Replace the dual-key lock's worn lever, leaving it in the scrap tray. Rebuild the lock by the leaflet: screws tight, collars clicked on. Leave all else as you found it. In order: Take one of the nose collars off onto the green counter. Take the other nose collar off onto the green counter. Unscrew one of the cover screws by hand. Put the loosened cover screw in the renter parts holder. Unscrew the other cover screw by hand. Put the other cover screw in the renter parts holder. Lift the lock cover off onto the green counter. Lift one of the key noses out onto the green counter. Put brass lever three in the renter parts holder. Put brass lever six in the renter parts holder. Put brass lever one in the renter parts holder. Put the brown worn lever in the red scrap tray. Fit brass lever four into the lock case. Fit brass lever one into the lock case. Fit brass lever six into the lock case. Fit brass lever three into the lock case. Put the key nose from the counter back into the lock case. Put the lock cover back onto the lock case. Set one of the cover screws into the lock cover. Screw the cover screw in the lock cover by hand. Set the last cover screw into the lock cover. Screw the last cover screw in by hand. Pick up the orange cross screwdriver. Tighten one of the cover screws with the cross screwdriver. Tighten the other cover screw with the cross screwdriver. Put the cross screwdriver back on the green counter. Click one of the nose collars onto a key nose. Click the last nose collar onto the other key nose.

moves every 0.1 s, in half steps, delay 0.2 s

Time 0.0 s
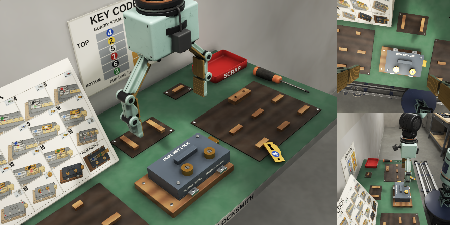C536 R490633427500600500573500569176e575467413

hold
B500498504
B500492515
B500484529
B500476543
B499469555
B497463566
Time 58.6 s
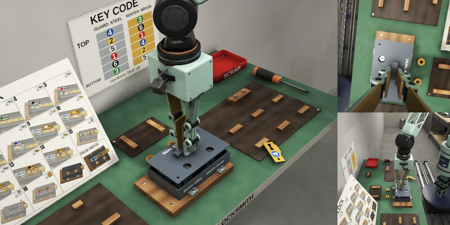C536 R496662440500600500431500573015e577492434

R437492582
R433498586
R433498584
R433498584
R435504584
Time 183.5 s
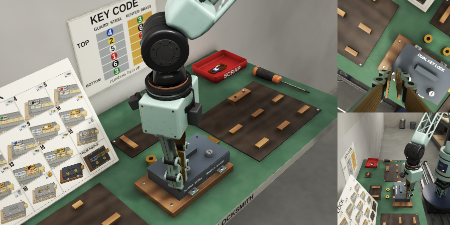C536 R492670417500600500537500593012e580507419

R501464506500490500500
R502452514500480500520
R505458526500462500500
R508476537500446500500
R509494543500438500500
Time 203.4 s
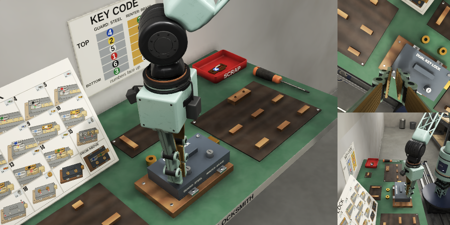C536 R492666417501600501538499593013e581505419

hold
R500500500
R500500500
R500510500
R500520500
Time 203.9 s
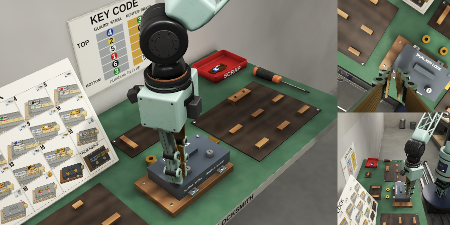C536 R492666417500600500538500593013e581505419

R500522500
R500516500
hold
hold
R500500500
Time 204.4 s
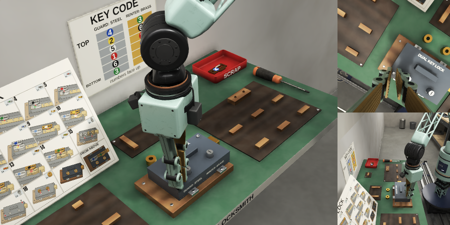C536 R492670417501600500538500593013e580507419

R500500500500500500487
hold
hold
hold
hold
hold
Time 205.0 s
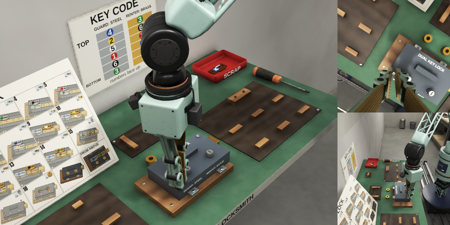C536 R492670417500600500538500593007e580507419

R500500500500518500500
R500500500500550500500
R500500500500574500500
R500500500500582500500
R500500500500584500500
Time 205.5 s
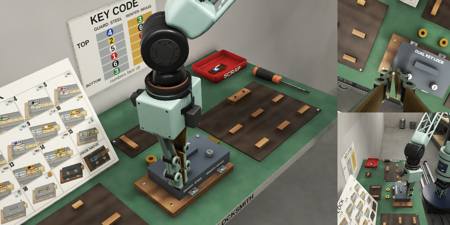C536 R492670417501600500564500576006e580507419

R500500500500584500500
R500500500500582500500
R500500500500582500500
R500500500500568500510
R500500500500536500506
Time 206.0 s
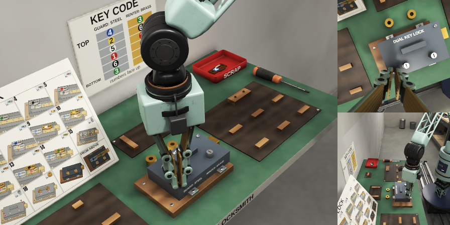C536 R492670417500600500599500510006e580507420

hold
hold
hold
hold
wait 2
R500496500
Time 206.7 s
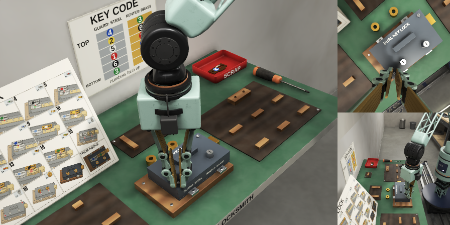C536 R492669417500600500600500494011e580507420

R502486502
R508468515498496500500
R518454536496492500540
R532460567494488499540
R546478587491484495540
R550494601491482493540
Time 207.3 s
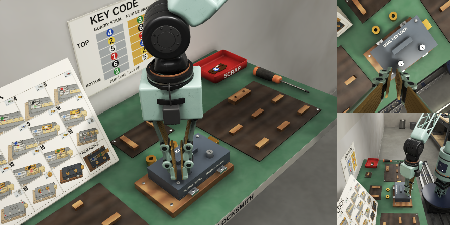C536 R494662422500600498600500498012e585501425

R554498604491480495531
R552500603491480495500
R552500603491480493500
R552500605493480493500
R552502605493480495500
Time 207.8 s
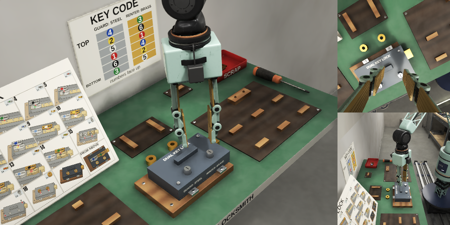C536 R506661445503600491599498513055e590497440

R552500603493482495500
R552500603493482493500
R552500603493480493500
R552500603493480495500
R552500603493480495500
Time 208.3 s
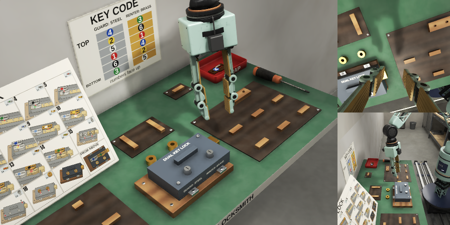C536 R522660475510598483594496533054e595498463

R552502603493480493500
R552502603493480493500
R552502601493482493500
R554500602495480495500
R552502603495480495500
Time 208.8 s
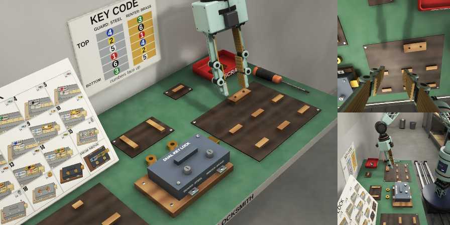C536 R534661499516596477588497548054e598501477

R552500603493480495500
R550502603493480493500
R552502603493480493500
R552506601495480495500
R549516597495482495500
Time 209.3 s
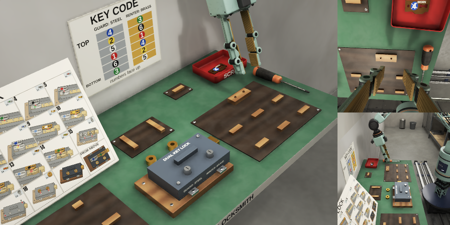C536 R549660529525593473576499564054e603509499

R544528585495484495500
R527546561498488496500
R516552532500492496500
R505540511
R500522502
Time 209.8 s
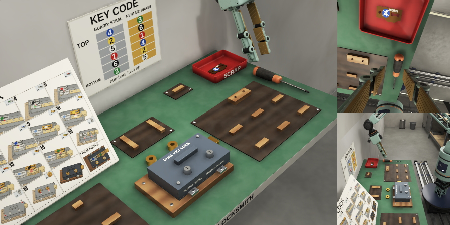C536 R560666550530591470568502573054e604518511

hold
hold
hold
hold
R506514497500502500500
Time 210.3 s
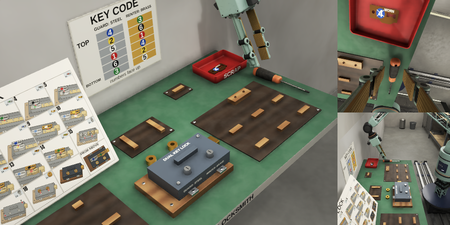C536 R560671551532590472566500575054e602522513

R513526492500504500500
R515536490
R513534488
R511534489
R511530491
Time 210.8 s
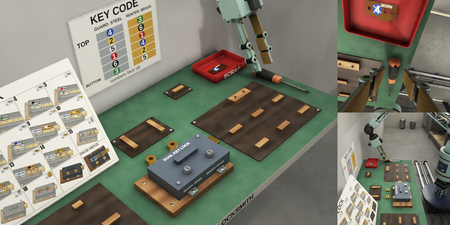C536 R563676550532590471568500573054e602523514

R507520493
R504512498502500502460
hold
R500500500500500500500
hold
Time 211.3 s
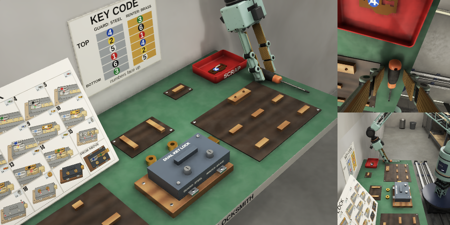C536 R565682548531591472568500574054e601524514

hold
hold
R500496500
R500480498
R498458496502500502500
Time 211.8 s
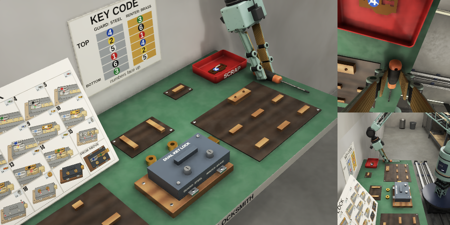C536 R565682548531591471568500574032e601524514

R488438483509496509500
R476430467514494516500
R470424453519492522500
R466426450521490526500
R464422446521490528500
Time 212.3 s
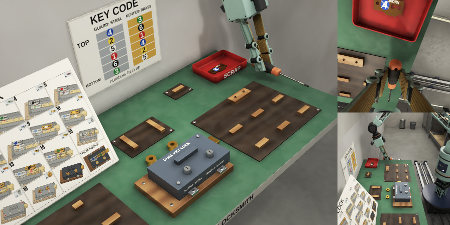C536 R561669543524595479566500575032e608506501

R461420444522490530500
R461414442522488532500
R459414440522488534500
R456418435522488536500
R451426427523486542500
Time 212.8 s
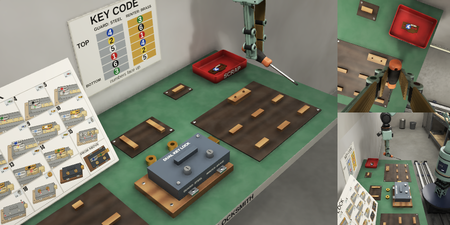C536 R551648528498600503558499582032e625481475

R447440424525484543500
R449454425523486544500
R449464427519486544500
R452470429517484544500
R454476431517482542500
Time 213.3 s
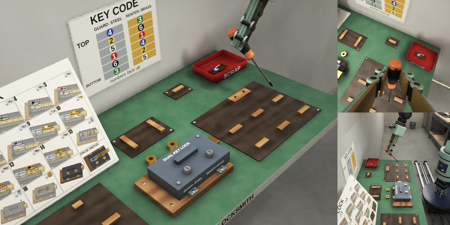C536 R539633511465591522549498587032e639468456

R449484423515480541500
R456490437512472537500
R461496444506464534500
R464498446503458528500
R470500453501454522500
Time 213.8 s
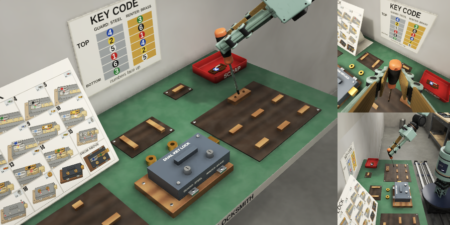C536 R527626493428565524531499595032e638468451

R471504459498452518500
R473506461496450515500
R473504461497448512500
R476504463497448508500
R476506463496446504500
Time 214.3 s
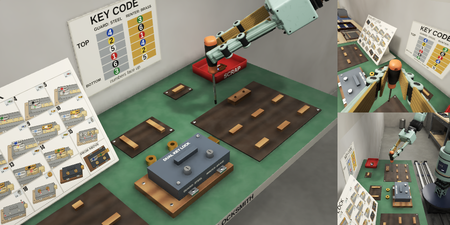C536 R519626480414551493492500600032e631475465

R474508463498446502500
R473508461498444502500
R471510457498442500500
R471514457498440500500
R474514465500446500500
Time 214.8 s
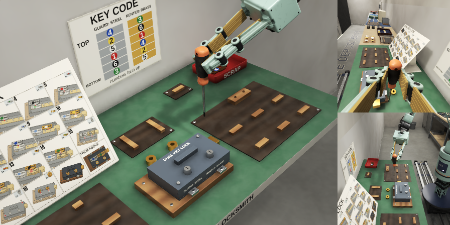C536 R512626468426548453446500584032e621484476

R479514476500460502500
R488510487498478502500
hold
hold
hold
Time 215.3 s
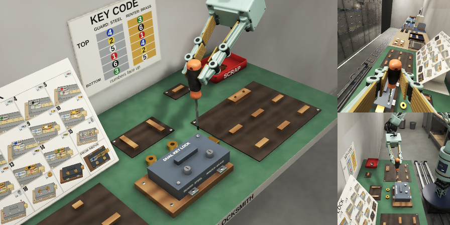C536 R507628460448548429419501559032e610493482

hold
hold
R500512500502500500500
R500524500
R500526500
R500518500
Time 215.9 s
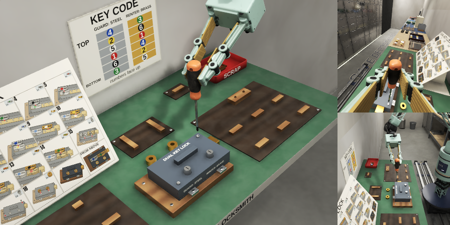C536 R507630461448548430420500560032e610494482

R500512500
R500510500502502500500
R502510498502512500500
R502510498502526500500
R502510496502536500500
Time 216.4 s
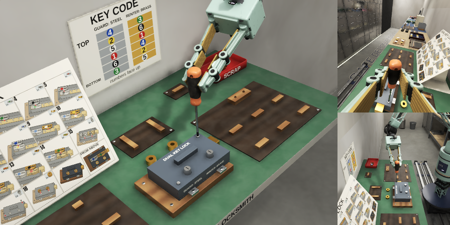C536 R507633461447548430420500560032e608496483

R502508496500540496500
R501508494499542494500
R501506492499540494500
R503506494499542494500
R501506494499542494500
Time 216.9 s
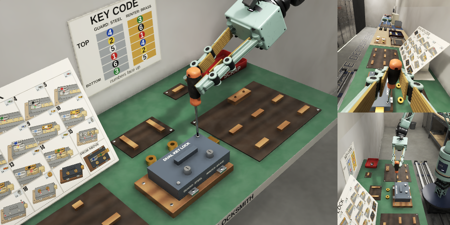C536 R508633460426546452445498583032e614488475

R501506492497540494500
R499506492497538494500
R499506494497538494500
R499506494498540496500
R499506494496540498500
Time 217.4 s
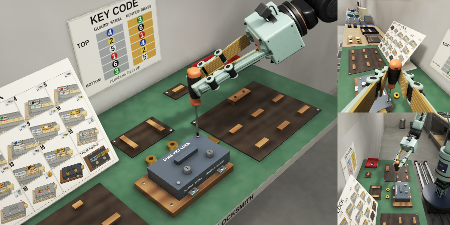C536 R508633459413547484480498598032e615482459

R499506494496540498500
R498506496496540498500
R499506494498540498500
R500506496496542500500
R498506496496540500500
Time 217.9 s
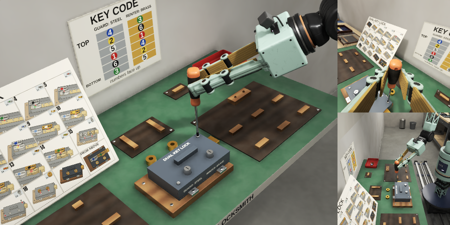C536 R508633457414548518519498598032e612479435

R498506496496540502500
R498506496498542502500
R498506496498542504500
R496506496498542504500
R496506496499544506500
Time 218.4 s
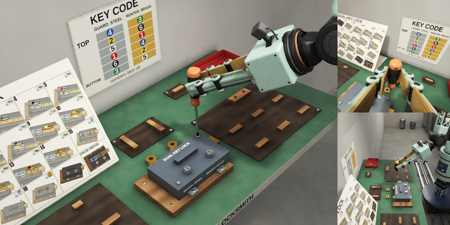C536 R508633456427549547553497585032e609481417

R496506496499546506500
R496506498501546506500
R494506499501548506500
R494506499501548506500
R494506501501548506500
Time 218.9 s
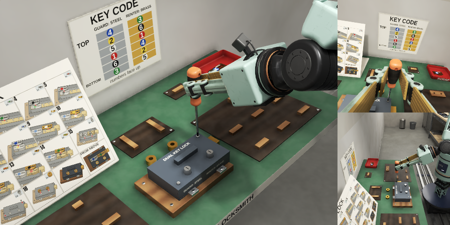C536 R507634455448549570579497561032e603486406

R496506500501544506500
R496506502503538506500
R498506502503530506500
hold
hold
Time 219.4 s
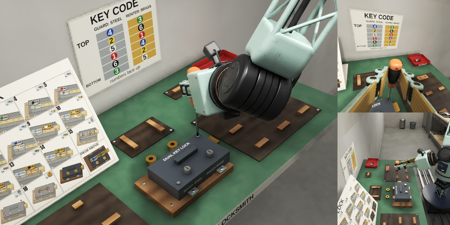C536 R506634454480549585597497524032e591498398

hold
hold
R498502502502492502500
R500500504502482502500
R502490502500484502500
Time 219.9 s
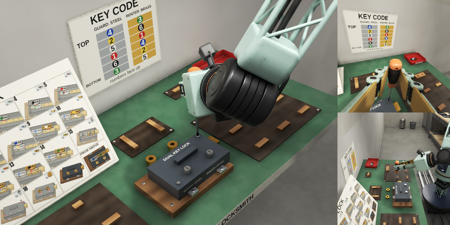C536 R506634454482549585598498522032e591498398

R500478500
R498472496500496498500
R497472492500486498500
R496480482500468502500
R497488474500452502500
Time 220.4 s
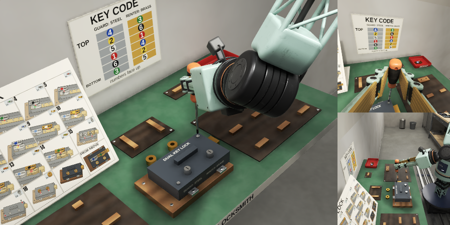C536 R506630454473548583595499531032e596493399

R497494470500444500500
R497496470500446498500
R495498472498448498500
R495500476498452498500
R495500478498454498500
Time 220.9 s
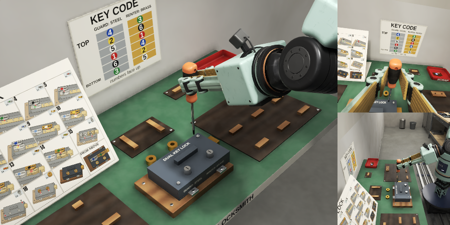C536 R504627447439547564572499569032e610482405

R495500476498454498500
R495500478498454498500
R495500478498454498500
R494500481498456500500
R494502481498456500500
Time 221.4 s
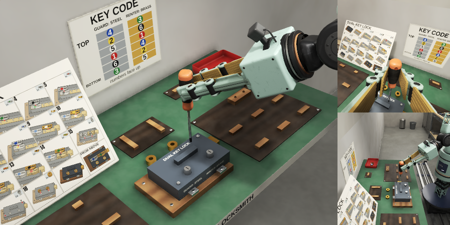C536 R503627442421548538543499590032e615477414

R492502481498456500500
R494500481498456500500
R492498481498456500500
R492498481498456500500
R490498481500456500500
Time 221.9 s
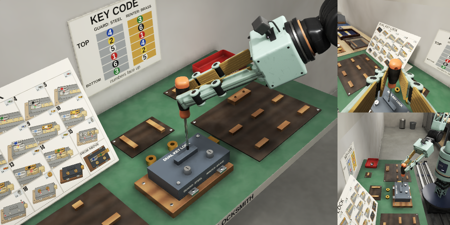C536 R501627436412548503503499600032e617476431

R490500481500456500500
R490500481498456500500
R490500481498456500500
R490500481498454500500
R488500479498454500500
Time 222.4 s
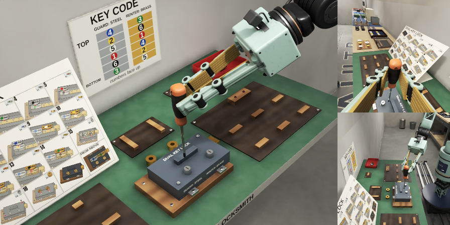C536 R499627431416548474470498595032e616478442

R488500479498454500500
R485502478498452500500
R485504476498448502500
R483508476498446502500
R485508478498452500500
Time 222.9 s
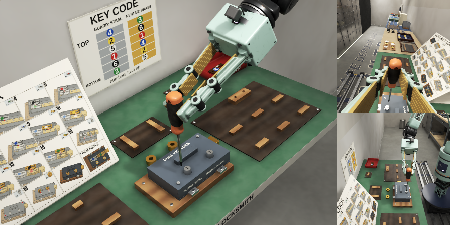C536 R496627424437549440431499572032e607487456

R490504483498464500500
R495502491498482502500
hold
hold
hold
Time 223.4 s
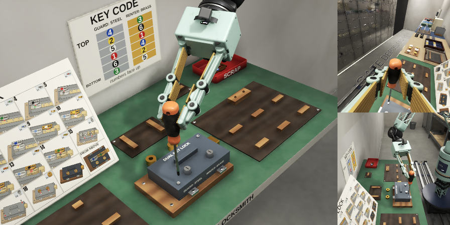C536 R493628420460549423411500546032e598495460

R500516500498500500500
R500528500
R498530500
R500518500
R500510500
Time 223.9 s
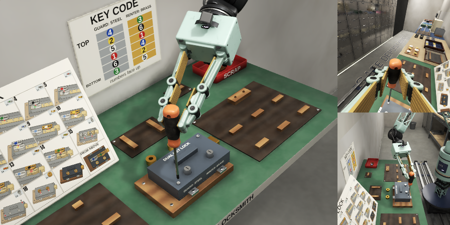C536 R493631420459548422412499547032e596497461

R500510500500502500500
R500510498500512500500
R500510498502526500500
R503510494502536500500
R503508494502542496500
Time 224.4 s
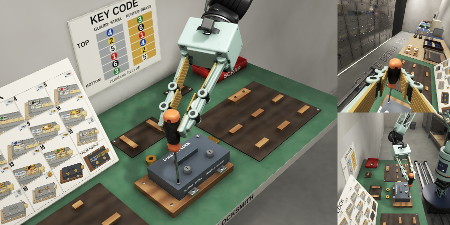C536 R493633420456546423413500550032e595498462

R503508494501542494500
R503506494501540494500
R504506496502542496500
R503506494499540494500
R503506494499538492500
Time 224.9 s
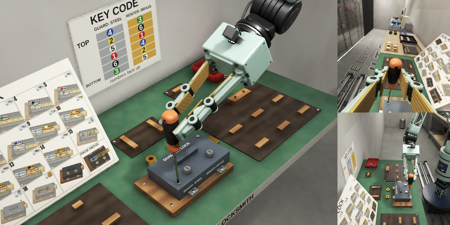C536 R494634419427545449442498582032e603487448

R501506494499538494500
R503506494498540496500
R502506496498540496500
R501506494498538496500
R499506494498540498500
